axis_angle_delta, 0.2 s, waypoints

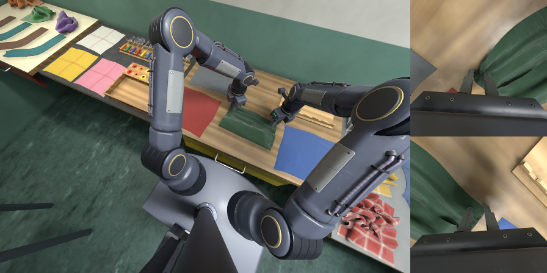R 509 -107 833, 0 0 -100, 75 -66 0, 24. L 493 123 833, 0 0 -100, -67 -75 0, 21. Base. Head 30 66. Camera 24 30 1463, 35 20 -92, 50 -87 0

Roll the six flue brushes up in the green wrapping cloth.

right position: -0.4 0.3 -0.2; rotation: 0.24 -0.19 0.95 0.8; gripper: 1.8
left position: -0.4 -0.3 -0.2; rotation: -0.32 0.15 -0.94 0.6; gripper: 1.6
base: 0.0 0.0 0.0
